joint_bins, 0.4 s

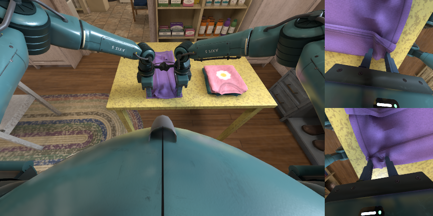R joints 94 15 -119 74 -76 64 141, 519 -80 818, -2 1 -100, 100 6 -2, 36. L joints 100 10 -129 76 -69 57 149, 512 67 817, 0 0 -100, -100 -5 0, 34. Torso joints 365. Base. Head 0 56. Camera 99 0 1281, 56 0 -83, 0 -100 0

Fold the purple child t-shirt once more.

128 128 128 127 128 128 128 67 128 128 128 128 128 128 128 70 128 128 128 128 128 128
